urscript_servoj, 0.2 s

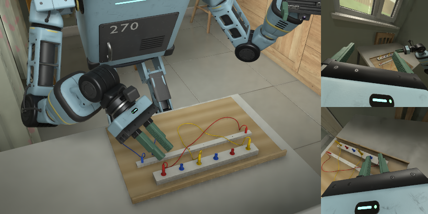R joints 59 19 -25 119 -149 75 5, 578 -96 840, 66 48 -57, 58 -81 0, 22. L joints 35 30 46 134 -88 75 -20, 437 368 1023, 81 -59 -7, -59 -81 2, 110. Torso joints 323. Camera 1063 -271 1354, -75 26 -61, 35 94 -2
servoj([1.0219, 0.3390, -0.4422, 2.0728, -2.5959, 1.3121, 0.0926]) # right
rq_move(203) # right
servoj([0.6137, 0.5175, 0.7961, 2.3389, -1.5387, 1.3139, -0.3532]) # left
rq_move(0) # left
set_torso([0.323])

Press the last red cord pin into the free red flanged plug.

servoj([1.0569, 0.2802, -0.5111, 2.0714, -2.6152, 1.3377, 0.1000]) # right
